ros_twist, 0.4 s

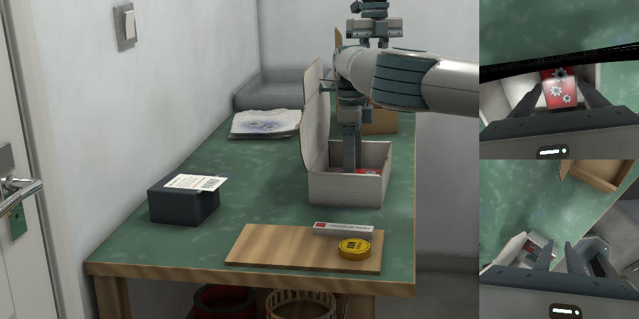R 573 -256 182, 1 14 -99, -90 -44 -7, 30. L 611 -84 19, 0 0 -100, -6 -100 0, 94. Base. Camera 499 1318 543, 25 -91 -32, -97 -24 -7

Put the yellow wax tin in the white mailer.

right_twist: {linear: {x: 0.000, y: 0.000, z: 0.000}, angular: {x: 0.00, y: 0.00, z: 0.00}}
right_gripper: {position: 0.030}
left_twist: {linear: {x: -0.001, y: -0.002, z: 0.037}, angular: {x: 0.00, y: 0.00, z: 0.00}}
left_gripper: {position: 0.089}
cmd_vel: {linear: {x: 0.000, y: 0.000}, angular: {z: 0.000}}
